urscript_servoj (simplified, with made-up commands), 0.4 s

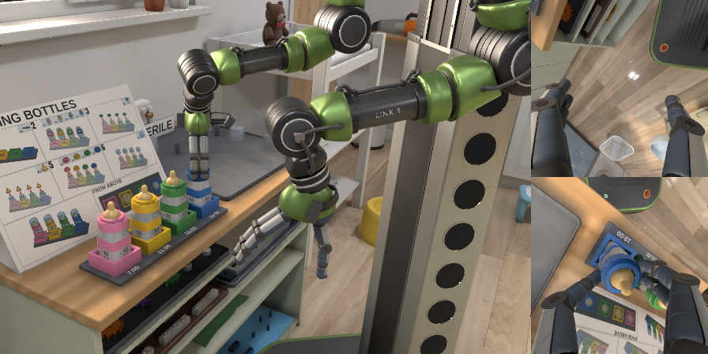R joints -13 -11 93 -28 -89 -75, 374 -178 112, 0 19 -98, -1 98 19, 46, tips 0 -31 145, 12 32 146, -12 33 146. L joints 0 -29 107 0 -100 0, 258 219 119, 30 0 -95, -95 0 -30, 126, tips 0 75 145, 12 -74 147, -12 -74 147. Torso joints 784. Base. Camera 429 911 592, -18 -89 -41, -98 17 5
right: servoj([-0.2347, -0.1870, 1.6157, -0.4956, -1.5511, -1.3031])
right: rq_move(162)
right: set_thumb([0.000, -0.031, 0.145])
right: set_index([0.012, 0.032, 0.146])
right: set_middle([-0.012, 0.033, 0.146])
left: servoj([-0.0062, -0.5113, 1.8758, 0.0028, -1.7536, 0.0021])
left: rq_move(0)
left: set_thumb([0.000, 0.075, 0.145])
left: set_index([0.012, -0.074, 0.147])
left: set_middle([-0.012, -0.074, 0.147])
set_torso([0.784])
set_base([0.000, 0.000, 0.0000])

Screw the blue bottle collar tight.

right: servoj([-0.1853, -0.1356, 1.5665, -0.2116, -1.8914, -0.4509])
right: rq_move(191)
right: set_thumb([0.000, -0.018, 0.142])
right: set_index([0.012, 0.021, 0.144])
right: set_middle([-0.012, 0.022, 0.145])
set_base([0.000, 0.000, 0.0001])
